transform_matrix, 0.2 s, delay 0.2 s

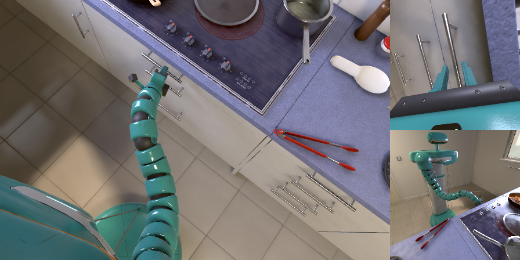R 664 292 44, 81 34 -47, 50 0 86, 32. Camera 248 -109 1054, 29 15 -94, 61 -79 6
matrix: -0.291 0.502 0.814 0.664 0.942 0.002 0.335 0.292 0.167 0.865 -0.474 0.044; gripper: 0.032

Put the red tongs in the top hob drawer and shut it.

matrix: -0.295 0.499 0.815 0.686 0.940 0.000 0.341 0.302 0.170 0.867 -0.469 0.033
